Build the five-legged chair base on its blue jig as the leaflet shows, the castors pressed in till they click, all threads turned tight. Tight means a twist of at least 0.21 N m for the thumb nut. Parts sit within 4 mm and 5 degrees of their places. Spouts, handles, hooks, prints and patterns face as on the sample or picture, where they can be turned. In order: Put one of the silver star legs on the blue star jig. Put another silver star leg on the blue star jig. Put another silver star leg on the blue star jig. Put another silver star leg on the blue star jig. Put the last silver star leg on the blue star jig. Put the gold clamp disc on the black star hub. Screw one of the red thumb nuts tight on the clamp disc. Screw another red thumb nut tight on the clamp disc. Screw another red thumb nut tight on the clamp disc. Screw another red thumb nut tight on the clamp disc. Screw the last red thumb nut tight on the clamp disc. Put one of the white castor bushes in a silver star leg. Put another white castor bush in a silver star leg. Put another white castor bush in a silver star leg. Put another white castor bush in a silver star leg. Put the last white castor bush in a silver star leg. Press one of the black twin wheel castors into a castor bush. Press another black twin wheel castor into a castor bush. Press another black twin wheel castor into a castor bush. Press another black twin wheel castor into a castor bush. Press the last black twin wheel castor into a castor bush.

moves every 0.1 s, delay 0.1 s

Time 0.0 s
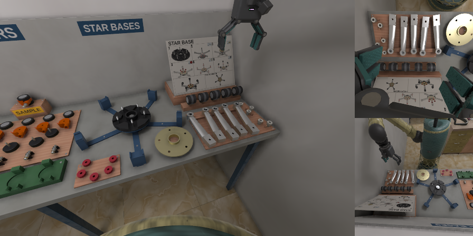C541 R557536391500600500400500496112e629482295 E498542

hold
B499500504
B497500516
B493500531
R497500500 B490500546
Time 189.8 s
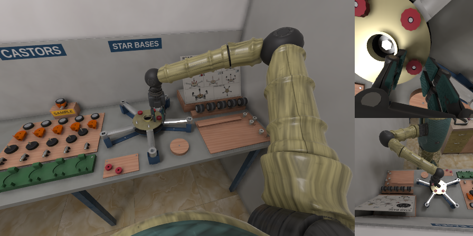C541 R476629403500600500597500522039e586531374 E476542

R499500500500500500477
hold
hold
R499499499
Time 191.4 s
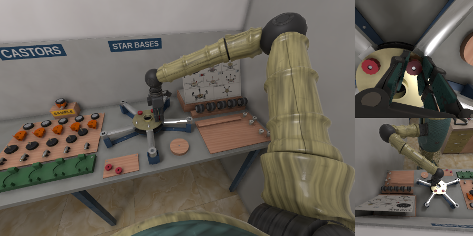C541 R476629403500600500519500402026e581521372 E476542

R499499499501552500500
R499499499501552500500e489482493
R499499499501552500500
R499499499501553500500e486480492
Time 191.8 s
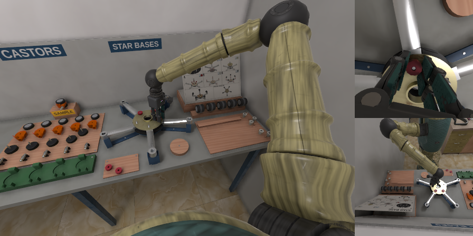C541 R476629403500600500443500418026e576514369 E476542

R499499499501552500500
R499499500500552500500e482479491
R499499500500552500500e482480490
R500499500500553500500e479479489
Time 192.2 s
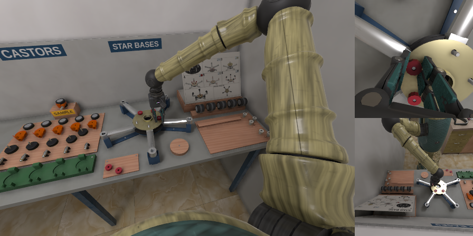C541 R476630403500600500401500485026e569506366 E476542

R500499500500553500500e477478488
R500499500500553500500e475479487
R500499500500552500500e474479486
R500499500500552499500e471479485
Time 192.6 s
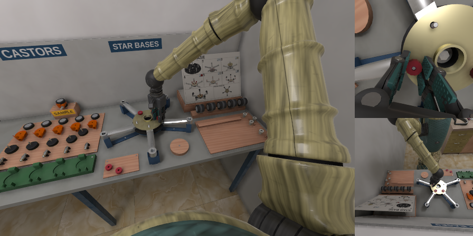C541 R476630403499600500428500569026e557494359 E476542

R500499500500552499500e469480484
R500499500500552499500
R500499500500553500500e465481482
R500499500501546500500e470485484
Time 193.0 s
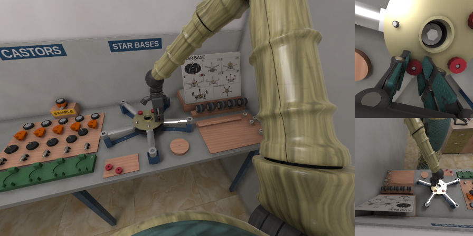C541 R476630403500600499498501600026e543486352 E476542

R500498500501526499500
hold
hold
R500498500500504500513
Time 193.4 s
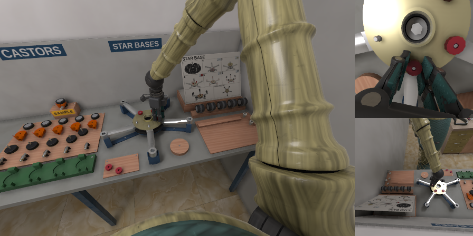C541 R476630403500600500528500596026e539484350 E476542

hold
hold
hold
R500499499
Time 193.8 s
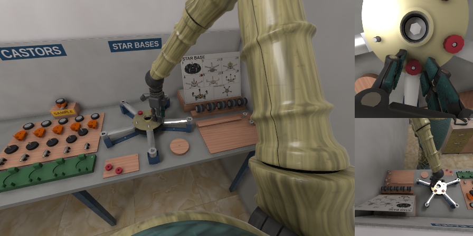C541 R476630403500600500530500595039e539484350 E476542

R499493499500499500500e497494494
R499484498500496500500e494488487
R493480487501491500500e488483480
R486482476501485500500e487482478
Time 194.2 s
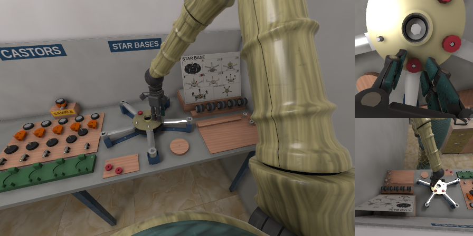C541 R476625402500600500526500597039e536479344 E476542

R482490469500482499500e491488484
R481497466499481499500
R480501465499481500500
R479502465500481500500
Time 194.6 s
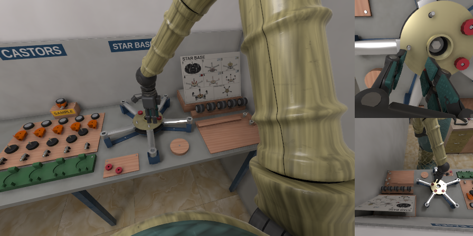C541 R469621390501600500503500600039e533475340 E476542

R479503465500481500500e493498497
R479505465499481500500
R481506466499481500500
R481505466500482500500
